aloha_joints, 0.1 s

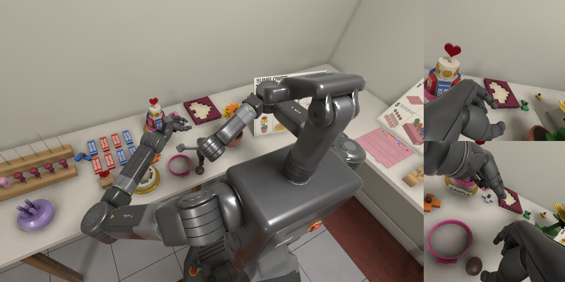R joints 89 -1 -103 112 -125 104 -45, 361 53 105, 1 5 -100, 93 -37 0, 35, tips 15 12 124, 15 81 125, 6 44 74, -10 40 66, -21 39 59. L joints 40 46 -50 107 60 -28 70, 517 52 154, 3 -89 -45, -100 -3 0, 15, tips 15 -26 125, 15 -68 126, 6 -44 74, -10 -40 66, -21 -39 59. Torso joints 301. Base. Camera -138 312 886, 55 -34 -76, -43 -90 8
[0.704, 0.797, -0.874, 1.866, 1.050, -0.488, 1.225, 0.15, 0.015, -0.026, 0.125, 0.015, -0.068, 0.126, 0.006, -0.044, 0.074, -0.010, -0.040, 0.066, -0.021, -0.039, 0.059, 1.562, -0.013, -1.804, 1.952, -2.184, 1.816, -0.781, 0.37, 0.015, 0.012, 0.124, 0.015, 0.081, 0.125, 0.006, 0.044, 0.074, -0.010, 0.040, 0.066, -0.021, 0.039, 0.059, 0.301, 0.000, 0.000, 0.000]

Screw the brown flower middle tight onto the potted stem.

[0.703, 0.796, -0.872, 1.868, 1.042, -0.493, 1.230, 0.15, 0.015, -0.026, 0.125, 0.015, -0.067, 0.126, 0.006, -0.044, 0.074, -0.010, -0.040, 0.065, -0.021, -0.039, 0.059, 1.503, -0.058, -1.878, 1.887, -2.217, 1.804, -0.769, 0.36, 0.015, 0.013, 0.124, 0.015, 0.081, 0.125, 0.006, 0.044, 0.073, -0.010, 0.040, 0.066, -0.021, 0.039, 0.059, 0.301, 0.000, 0.000, 0.000]
